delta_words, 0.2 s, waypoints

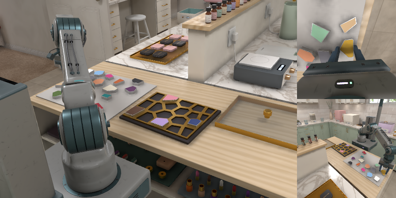R -400 583 1339, 3 100 5, -90 0 43, 45. Camera 609, -3 47 88, 100 5 0

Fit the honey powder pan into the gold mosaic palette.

R up 5 close 10
